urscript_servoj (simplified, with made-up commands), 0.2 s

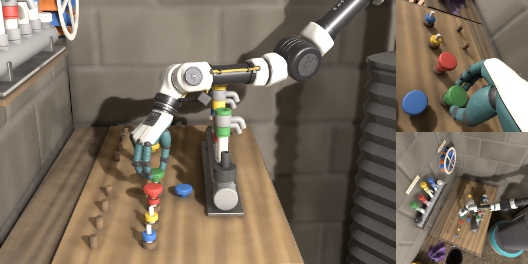R joints 39 14 52 28 -59 -28, 623 -333 76, -1 1 -100, 96 27 -1, 35, tips 15 21 124, 24 71 126, 6 70 125, -10 43 56, -22 41 51. Torso joints 447. Base. Camera 1171 615 552, -55 -77 -33, -81 58 0
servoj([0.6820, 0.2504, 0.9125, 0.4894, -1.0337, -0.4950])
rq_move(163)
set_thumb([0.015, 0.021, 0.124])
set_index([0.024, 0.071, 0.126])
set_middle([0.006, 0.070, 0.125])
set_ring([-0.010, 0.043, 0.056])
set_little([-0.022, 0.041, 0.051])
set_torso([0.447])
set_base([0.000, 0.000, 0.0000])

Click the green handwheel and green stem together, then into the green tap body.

rq_move(202)
set_thumb([0.017, 0.038, 0.120])
set_index([0.023, 0.061, 0.123])
set_middle([0.006, 0.062, 0.123])
set_ring([-0.010, 0.042, 0.056])
set_little([-0.021, 0.041, 0.051])
